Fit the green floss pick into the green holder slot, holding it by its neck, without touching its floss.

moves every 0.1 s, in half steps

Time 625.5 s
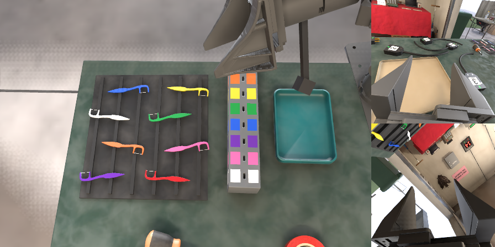C568 R501608320404513474518454413075 L533612154409510540540501592075

R500500500500500500486
R499500498504498492500
R496502498512494480473
R488508495524488463500
R477518491532482448486
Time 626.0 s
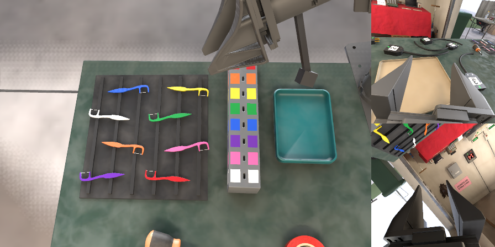C568 R499609320409530471515460410037 L533612154409510539540501592075

R466530487537480438500
R458540483542480435487
R455552480542480435500
R456560481542478435497
R459570485541478433500
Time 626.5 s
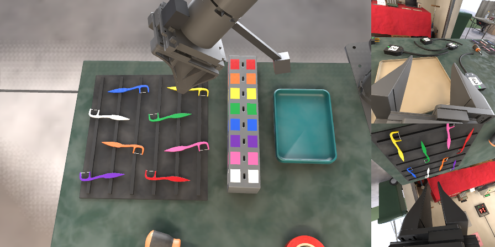C568 R488620314443579477515483403018 L533612154409510540540501592075

R463576486539478434500
R474572490537482441500
R485560494530484452500
R493542498520490468500
R497522500510494484500
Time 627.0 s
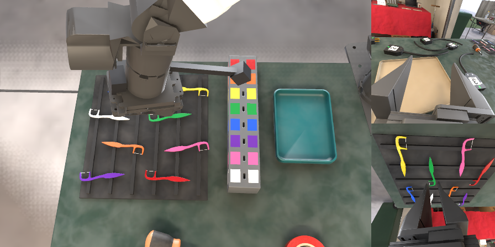C568 R483635312479598494522499402018 L533612154409510540540501592075

hold
hold
R497504500502498499500
R492522496502496496500
R488540495502494493500
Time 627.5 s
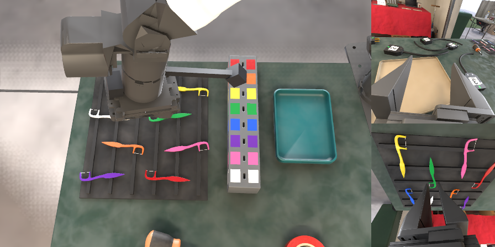C568 R482637312481598495523499403018 L533612154409510539540501592075

R488540495
R490528498500496497500
R494514499
hold
hold
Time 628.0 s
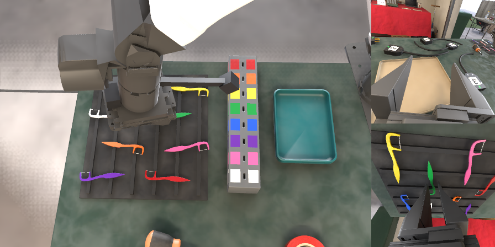C568 R481642311483598495525499403018 L533612154409510540540501592075

R497502500
R497502500500500500482
R497502500
hold
hold
R499498498500502500500
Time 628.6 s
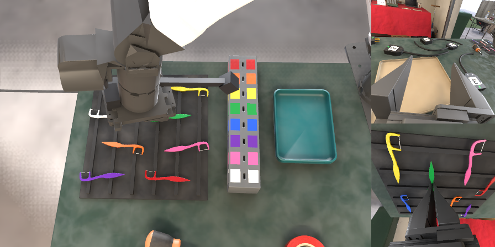C568 R481642311484598495525499403003 L533612154409510540540501592075

R502484499500514500500
R509464498500530500500
R528444493503550500500
R548436486503566500500
R572446480504574499500
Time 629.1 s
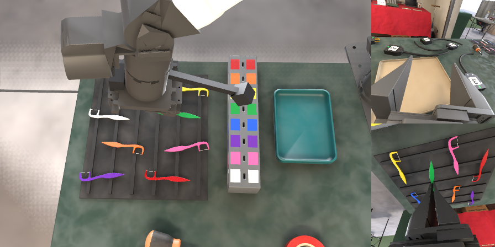C568 R486632310482598500491498400003 L533612154409510540540501592075

R588462475504576499500
R598478471504576499500
R599490473503576500500
R592500477504576499500
R579504482504574499500
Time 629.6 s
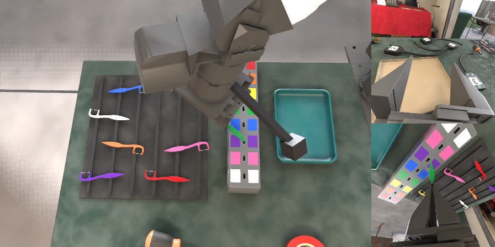C568 R507629304485598509436498423003 L533612154409510540540501592075

R555508488504564499500
R533508493503550500500
R517506499503530500500
R507502502
hold
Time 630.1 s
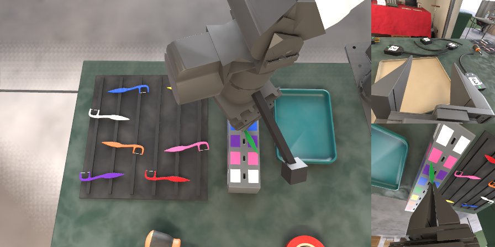C568 R513630303488598513417498445003 L533612154409510540540501592075

hold
R503508500502496499500
R504518499502492499500
R502520499
R500516500
hold
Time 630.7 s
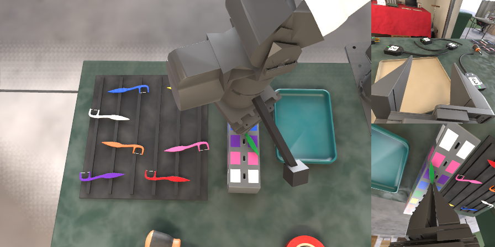C568 R514633303488598513418498442003 L533612154409510540540501592075

hold
R500504500501498502511
hold
hold
hold
R504502505499500496500
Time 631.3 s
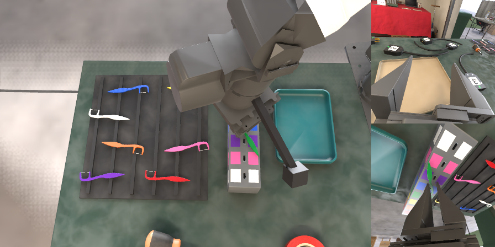C568 R513633302487598513419497442014 L533612154409510540540501592075

R505490503488500489500
R506478501475502479500
R503472497458504470500
R502476493444504463500
R504486492436504459500
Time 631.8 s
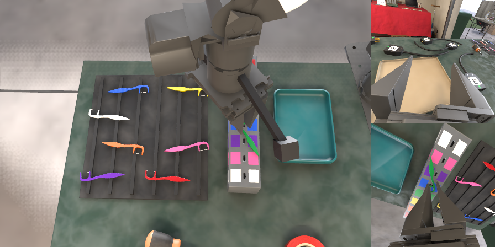C568 R514630303504599490417498444014 L533612154409510540540501592075

R502496493435506458500
R501502494442506464500
R499504496456504474500
R497502497473502486500
R499500498
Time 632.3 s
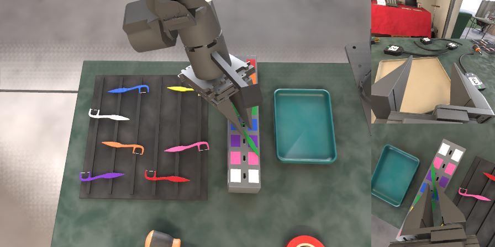C568 R515632302527584453416498446014 L533612154409510540540501592075

R500498500496500498500
hold
R500500497
R501504494497500497500
R501508494495500497500
R501514494
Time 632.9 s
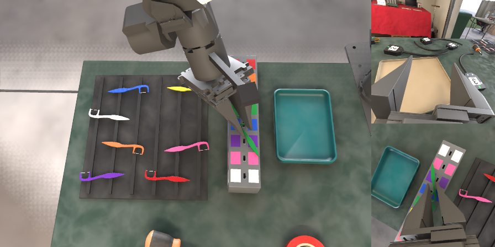C568 R515632301529583452416498446014 L533612154409510540540501592075

R500516497497498500500
R499512498
hold
R498510501
hold
hold
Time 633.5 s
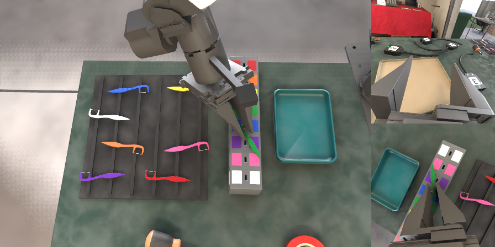C568 R516633300530581450416498446014 L533612154409510540540501592075

R497512503
R497514503
R495514504
hold
hold
R494514505504498505486
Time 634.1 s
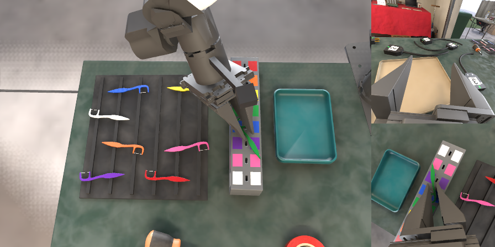C568 R516633300531580449416498446014 L533612154409510540540501592075

hold
R494514505
hold
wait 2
R491498505512490518500
R487484506521482532500
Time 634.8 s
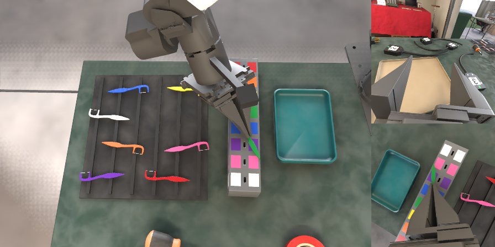C568 R516633300530582451416498445002 L533612154409510540540501592075

R485474510531472547500
R486470511537466555500
R489470514539464561500
R490474519541462562500
R493478523541460562500
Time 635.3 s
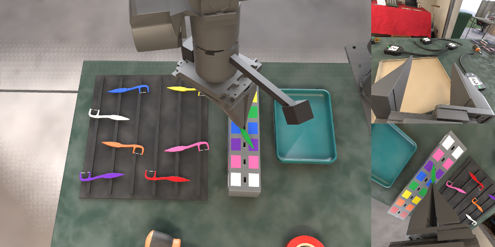C568 R512625302499598481437484424002 L533612154409510540540501592075

R499482527542462561500
R503486529542462561500
R504490527541462560500
R506494523539462561500
R509496521541462562500
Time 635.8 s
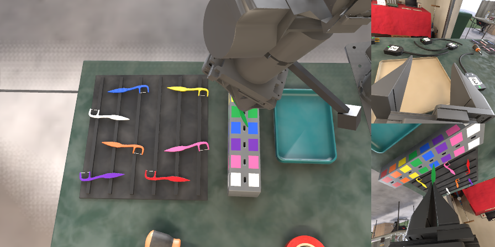C568 R512621307458591503467488406002 L533612154409510540540501592075

R511498517541464562500
R514502511541464560500
R514502504535470549500
R513502503527476540500
R507500502517486524500
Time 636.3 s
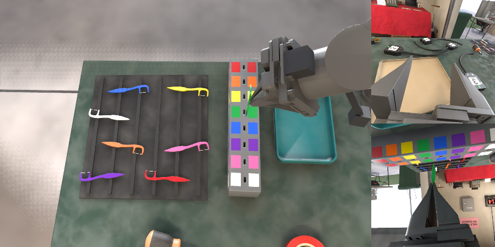C568 R516619308419558509496509401002 L533612154409510540540501592075

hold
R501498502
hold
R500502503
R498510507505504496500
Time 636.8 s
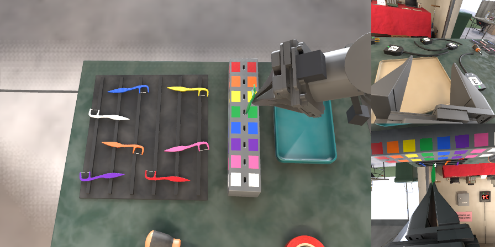C568 R517619308416553509498513401002 L533612154409510540540501592075

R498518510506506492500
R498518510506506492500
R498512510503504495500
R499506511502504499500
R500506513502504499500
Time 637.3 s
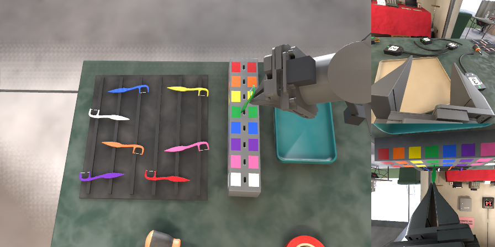C568 R516622310419557514495517402002 L533612154409510540540501592075

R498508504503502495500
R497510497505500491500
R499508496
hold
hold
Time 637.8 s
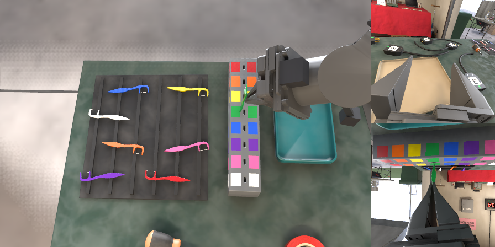C568 R515622310420557516493518402002 L533612154409510540540501592075

hold
R518508493497492497500
R526506491496488498500
R525506493496490498500
hold
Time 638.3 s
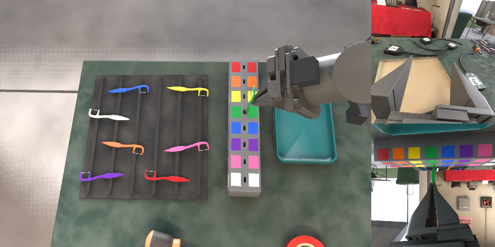C568 R517622309418557512497516401002 L533612154409510540540501592075

R509506498499498496500
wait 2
R502498499497500500500
R496494498494502502500
R496494498
R497496497497500503500
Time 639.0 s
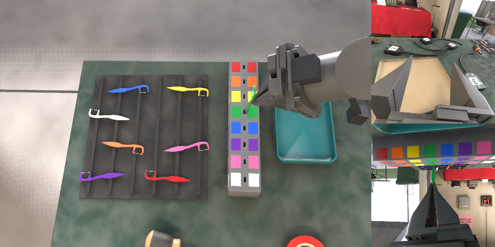C568 R517622309418556511497515401002 L533612154409510540540501592075

hold
hold
R497504503500502497500
R494506505502504496500
R495508507502504496500
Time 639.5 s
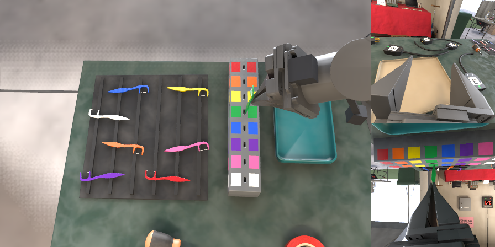C568 R517622310419557512496516401002 L533612154409510540540501592075

R496506508502504496500
R496506501502502496500
R492506494503500495500
hold
hold
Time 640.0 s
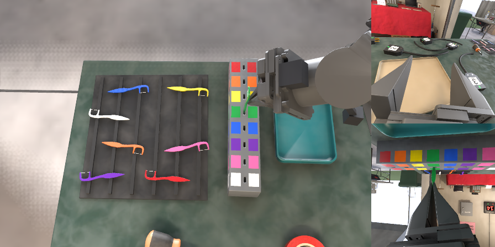C568 R516624310422560515495518402002 L533612154409510540540501592075

hold
R496506495498498501500
R495514497
R495518497500498500500
R495518497
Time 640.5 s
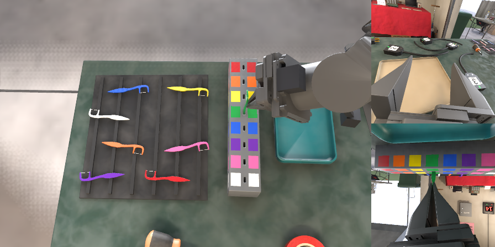C568 R516626310422560515496519402002 L533612154409510540540501592075

R497516497
R497514497
hold
hold
hold
R497500497498500501512
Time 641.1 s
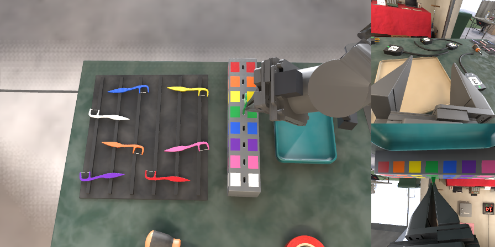C568 R515629310422560515496519402002 L533612154409510540540501592075

hold
hold
hold
R500500497498500501506
R509498498
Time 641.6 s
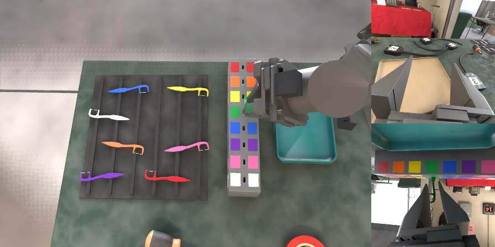C568 R515629310422560515496519402020 L533612154409510540540501592075

R517494499499500498524
R523474499499500493500
R526452500499500486500
R523428499498500481500
R520420499498500478500
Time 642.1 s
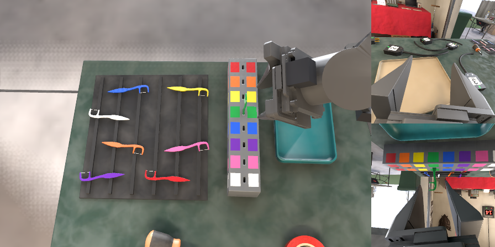C568 R520621309426566514498518402044 L533612154409510540540501592075

R514440499
hold
hold
hold
hold
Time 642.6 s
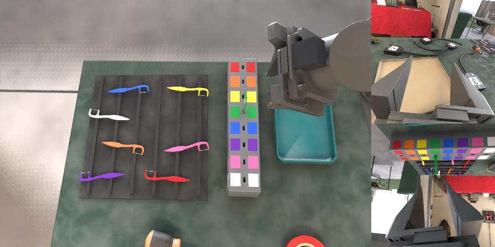C568 R521614309430570514499518402044 L533612154409510540540501592075

hold
hold
hold
hold
hold
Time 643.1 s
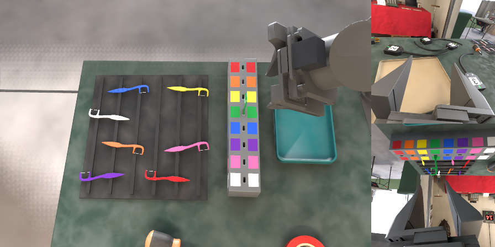C568 R521614309430570514499518402044 L533612154409510540540501592075

done
